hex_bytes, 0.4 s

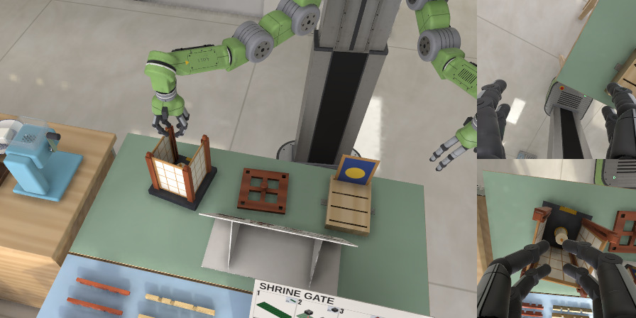R -202 993 850, -1 100 0, 100 1 -8, 16, tips 18 -16 146, 18 16 146, -18 16 147, -18 -16 147. L 673 1020 758, 0 100 0, -97 0 -23, 126, tips 18 74 147, 18 -74 147, -18 -74 147, -18 74 147. Base. Camera 2031, 0 80 59, 100 0 0

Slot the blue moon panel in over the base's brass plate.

7DED4482F8097FF4BFDE78008008008008008008008008008008008008007F8801800800800000800800800800800800800800800800800800800800800
